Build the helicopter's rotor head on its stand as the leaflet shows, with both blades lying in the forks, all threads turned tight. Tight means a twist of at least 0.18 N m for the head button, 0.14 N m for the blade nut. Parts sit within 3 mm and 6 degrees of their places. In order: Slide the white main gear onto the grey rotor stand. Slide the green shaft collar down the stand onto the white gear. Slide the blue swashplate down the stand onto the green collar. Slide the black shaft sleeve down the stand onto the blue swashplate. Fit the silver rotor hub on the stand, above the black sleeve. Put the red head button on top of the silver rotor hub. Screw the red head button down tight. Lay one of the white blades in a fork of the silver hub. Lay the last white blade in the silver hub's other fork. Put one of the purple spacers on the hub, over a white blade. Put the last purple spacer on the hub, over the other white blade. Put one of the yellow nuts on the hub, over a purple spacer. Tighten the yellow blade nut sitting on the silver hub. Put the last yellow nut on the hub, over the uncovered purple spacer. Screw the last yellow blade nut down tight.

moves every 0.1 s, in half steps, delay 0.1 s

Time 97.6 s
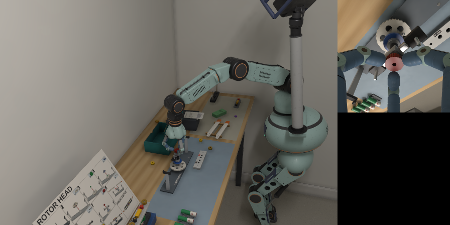C529 R496729570500600500600500500024t500480633i518510632m483510633e570645611

R500500500500476500500t500501500i501500500m501500500
Rt500500499i498498498m503499498
R500502500t500501498i496497497m505498497
hold
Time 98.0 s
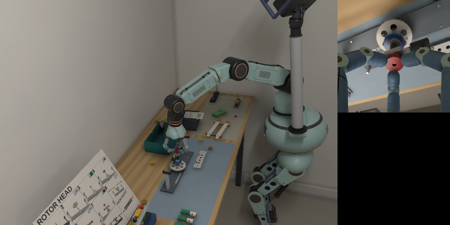C529 R496729570500600500595500530021t500482632i517510632m484509632e570645611

Rt500503499i495497498m505498498
R500502500500528500500
R498502499502574501500t500502499
R500502500503606499500m504497498
R500502500501618498500
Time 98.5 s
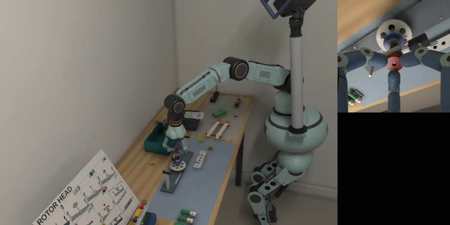C529 R496729570500600500600500505020t500482632i516509632m485509632e570645611

R500504500500620500500
R500504500500620500500
R500502500500618500500
R500504500501616498500
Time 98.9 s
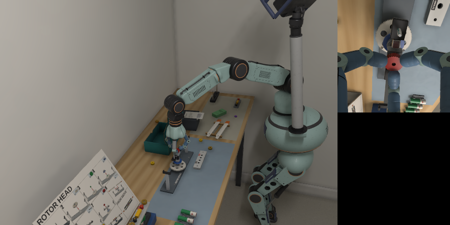C529 R496729570500600500566500425020t500482632i516509632m485509632e570645611

R500504500501620498500
R500504500500618500500
R500504500500620500500
R500504500501618498500
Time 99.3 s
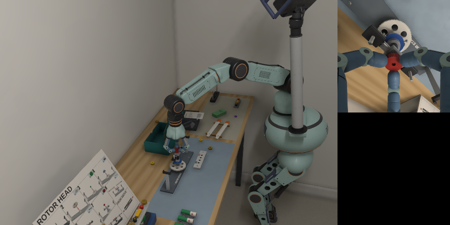C529 R496729570500600500484500401020t500482632i516509632m485509632e570645611

R501504498501618498500
R501504498500616500500
R501504498500618500500
R501504498500618500500
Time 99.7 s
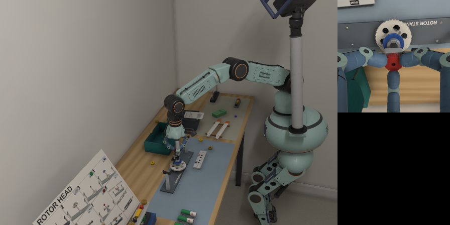C529 R496729570500600500413500450020t500481632i516508632m485508632e570645611

R501504498500618500500i496499498m503497498
R501504498500618500500
R501504498501618498500
R499504497501618498500
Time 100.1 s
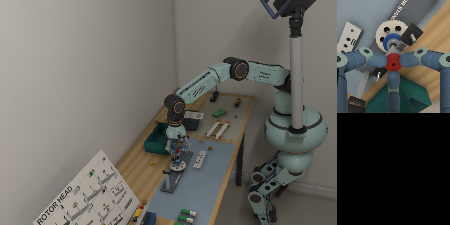C529 R496729571499600500407499536020t500482632i516509632m485508632e570645611

R499504497500620500500
R501504498500618500500
R501504498500618500500m505496497
R501504498500616500500
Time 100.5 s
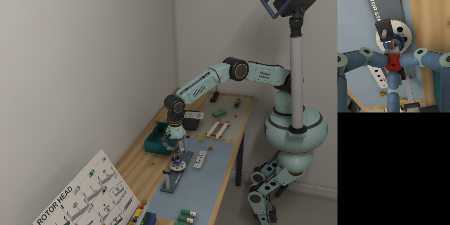C529 R496729570500600500471500596020t500482632i515509632m484509632e570646611

R501504498500618500500
R499504497501618498500
R499504497501594498500t500501500i498499499m503497499
R499504497500554500500t500499500i499500500m500499500
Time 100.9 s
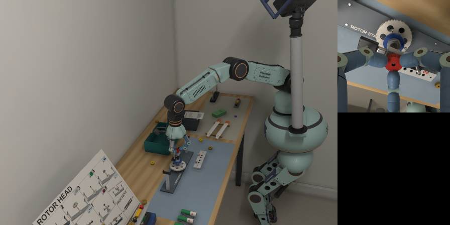C529 R496729570500600500555500584020t500482632i515509632m484509632e570645611

R501504498500496500500t500497500i502501500m498501500
R499504497500432500500t500495500i504502500m496502500
R498502499500392500500
R500500500499380502500t500498500
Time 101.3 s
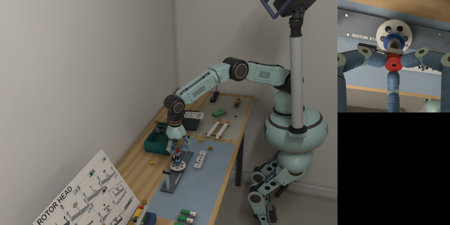C529 R496729570500600500556500583024t500479632i517510632m483510632e570646611

R502498501499380502500
R500496500500380500500m499501500
R498496499500380500500
R500500500500382500500t500499500
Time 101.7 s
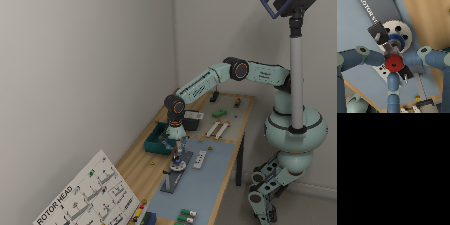C529 R496729570500600500469500595029t500477632i519511632m480511632e570645611

R502500501500380500500t500499501i501501501
R500500500500380500500
R500500500500382500500
R500500500500382500500
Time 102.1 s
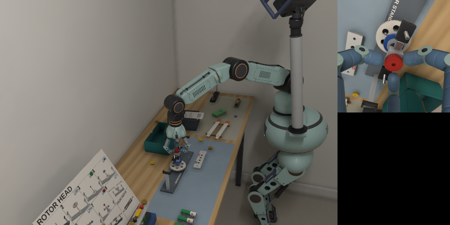C529 R496729570500600500406500535031t500476632i520512633m480512632e570645611

R500498500498382499500
R500498500498380499500
R500500500500382500500
R500500500500380500500
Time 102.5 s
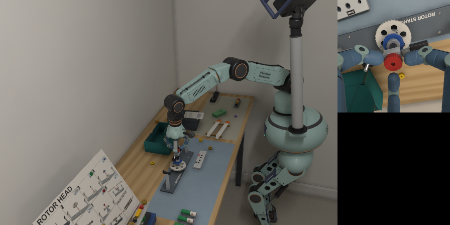C529 R496728570500600500414500448031t500476633i520512633m480512632e570645611

R500500500500380500500
R500500500500380500500
R500500500500380500500
R500500500499380502500
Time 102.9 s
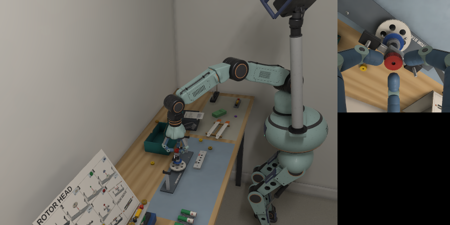C529 R496728570500600500487500401031t500476633i520512633m480512632e570646611

R500500500499380502500
R500500500500382500500
R500502500500382500500
R500502500500380500500
